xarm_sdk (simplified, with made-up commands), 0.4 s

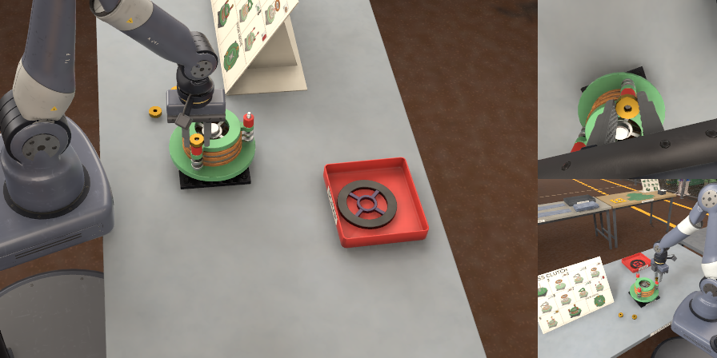R 363 -22 945, 0 -1 -100, -93 36 0, 28. Base. Camera -95 -1137 2277, 31 56 -77, 90 -44 5
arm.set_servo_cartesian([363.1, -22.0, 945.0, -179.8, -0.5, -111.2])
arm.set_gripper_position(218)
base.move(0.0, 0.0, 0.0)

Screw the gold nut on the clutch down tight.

arm.set_servo_cartesian([362.3, -20.6, 944.6, -179.7, 0.3, -160.7])
arm.set_gripper_position(1)
base.move(-0.1, 0.2, 0.0)
